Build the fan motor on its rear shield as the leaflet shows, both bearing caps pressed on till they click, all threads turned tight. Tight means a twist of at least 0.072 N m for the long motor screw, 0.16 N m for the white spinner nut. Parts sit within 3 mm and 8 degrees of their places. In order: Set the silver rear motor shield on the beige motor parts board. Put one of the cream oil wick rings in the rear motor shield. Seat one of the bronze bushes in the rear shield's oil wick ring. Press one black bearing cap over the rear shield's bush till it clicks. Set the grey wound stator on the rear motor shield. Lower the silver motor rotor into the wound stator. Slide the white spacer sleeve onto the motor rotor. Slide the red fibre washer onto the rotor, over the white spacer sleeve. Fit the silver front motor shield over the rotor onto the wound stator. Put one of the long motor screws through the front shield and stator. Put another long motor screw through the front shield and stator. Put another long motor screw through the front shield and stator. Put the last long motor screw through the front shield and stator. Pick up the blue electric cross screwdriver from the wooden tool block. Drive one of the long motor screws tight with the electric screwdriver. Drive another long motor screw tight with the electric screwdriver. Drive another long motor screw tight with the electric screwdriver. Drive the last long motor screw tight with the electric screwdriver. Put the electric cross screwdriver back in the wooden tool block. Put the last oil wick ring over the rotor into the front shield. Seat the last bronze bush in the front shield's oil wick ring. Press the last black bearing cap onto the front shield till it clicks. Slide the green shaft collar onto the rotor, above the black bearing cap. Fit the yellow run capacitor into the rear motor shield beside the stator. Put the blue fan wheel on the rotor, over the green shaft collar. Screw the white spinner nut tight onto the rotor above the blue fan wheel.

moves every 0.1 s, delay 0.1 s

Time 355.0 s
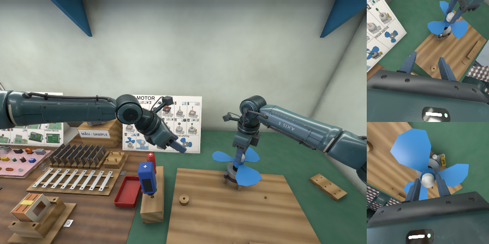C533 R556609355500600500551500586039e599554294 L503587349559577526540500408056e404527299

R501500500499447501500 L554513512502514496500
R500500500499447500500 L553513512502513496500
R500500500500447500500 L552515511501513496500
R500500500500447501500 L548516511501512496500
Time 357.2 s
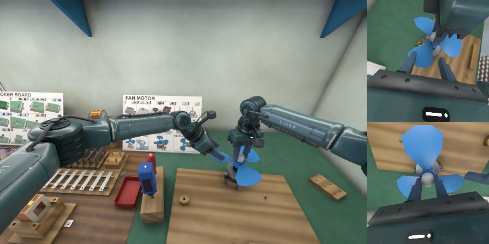C533 R556609355500600500403500474030e600551294 L538603357571571508510500401056e438550311

R500506500500540500500
R500506500500550500500
R500506500500552500500
R500506500500551500500
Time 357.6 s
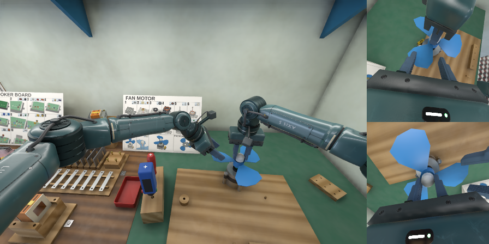C533 R556609355500600500403500523030e600552294 L538603357571570508510500401056e438550312

R500506500500552499500
R499506500500553499500
R499506500501552500500
R500506500501552500500
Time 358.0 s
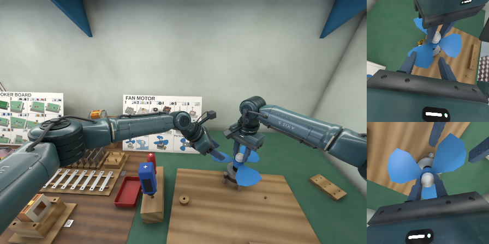C533 R556609355500600500453500588030e599553294 L538603357571570508510500401056e438550312

R500506500500552500500 L500501500
R499506500500552500500 L502506499
R499506500500552499500 L504511499500499500500
R499506500500552500500 L505515498
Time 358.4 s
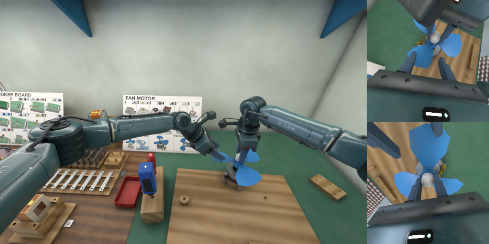C533 R557609355500600500527500596030e599554294 L539604356571570508510500401056e438552311

R499506500501552500500 L504516498500499500500
R499506500500552499500 L503515499
R500506500500552500500 L501513500
R500506500500551500500 L500511501
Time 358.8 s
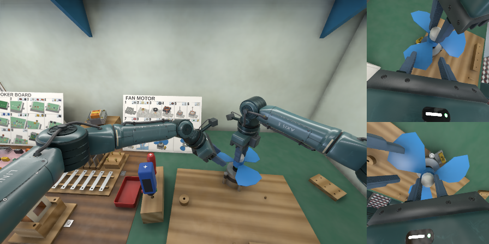C533 R556609355500600500581500558030e599555294 L540610355570570509512500401056e440554311

R499506500500552499500 L500511501
R499506500500552499500 L500509501
R500506500500548500500 L500507501
R500503500500530500500 L500506500e502499501
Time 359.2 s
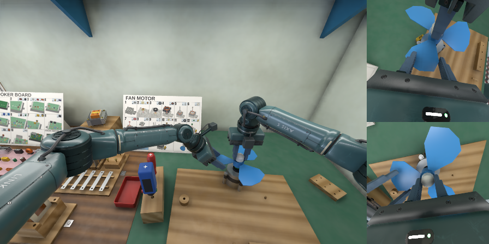C533 R556609355500600500599500486030e599557294 L540614355571570509512501401056e440557311

R500501500500512500500
R500500500
hold
hold
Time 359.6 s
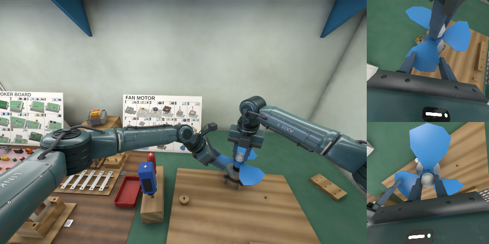C533 R556609355501600500592500460030e599557294 L540613355571570509512501401057e440556311

R501502500 L499509500
R502504500499501501500 L499512500
R502504500499507501500 L499515499
R502504500500514500500 L499518499
R502504500500518500500 L498521498
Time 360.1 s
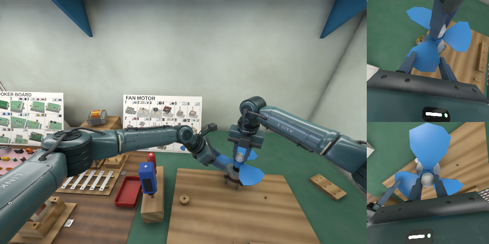C533 R557609356500600500590500457030e599558294 L541614356572569510512502401057e441557311

R502504500499519501500 L498524498
R502504500499519501500 L498524497
R503504500499518500500
R503504500499518500500
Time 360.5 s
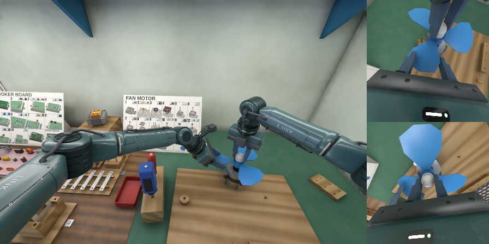C533 R557609356500600501576500434030e599558294 L541614357573567512512505401058e441558311

R503504500499519500500
R503504500499519500500
R503504500499519500500
R503504500499519500500
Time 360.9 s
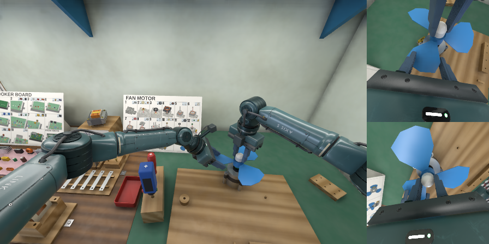C533 R556609356500600501553501415030e599559294 L541614357573567512512505401058e440558311

R503504500499518500500
R503504500499514500500
R503504500499510500500
R503504500499508499500
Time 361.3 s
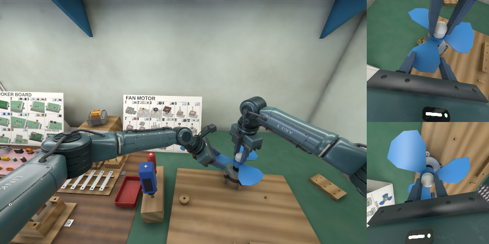C533 R556609356499600501535501406030e599560294 L541614357573567512512506401058e440558311

R503504500499508499500
R503504500499507499500
R503504500499507500500
R503504500499507500500
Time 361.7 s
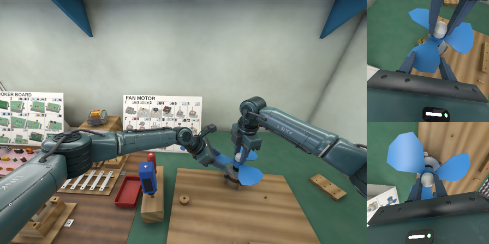C533 R556609356500600501526501404030e598560294 L541614357573567512512506401058e440558311

R503504500499507499500
R503504500499507499500
R503504500499508500500
R503504500498508500500
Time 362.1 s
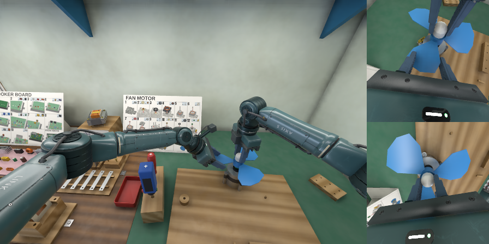C533 R556609356500600501518501402030e598560294 L541614357573567513512506401058e440558311

R503504500498507499500
R503504500499507499500
R503504500499508499500
R504504500499508500500
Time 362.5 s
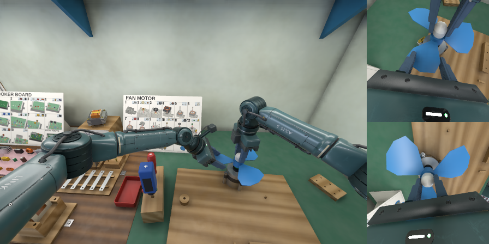C533 R556609356500600501508501400030e598560294 L541614357573567513512506401058e440558311

R504504500499507500500
R504504500499507499500
R503504500498508499500
R503504500498513499500
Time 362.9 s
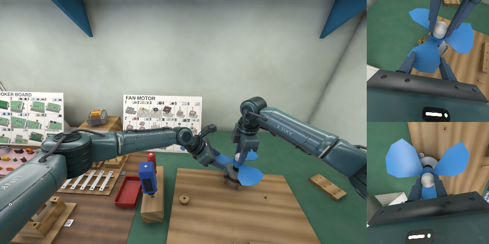C533 R556609356500600501500501400030e598561294 L541614357573567513512506401058e440558311

R503504500499516500500
R503504500499514500500
R503504500499510500500
R503504500499508499500
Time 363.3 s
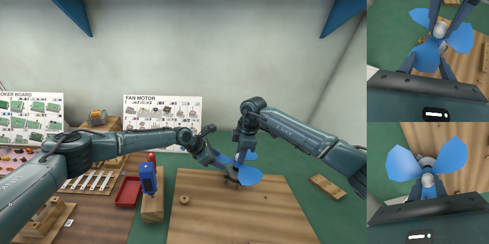C533 R556609356499600501483501402030e598561294 L541614357573567513512506401058e440558311

R503504500499508499500
R503504500498508499500
R503504500499508500500
R503504500499512500500
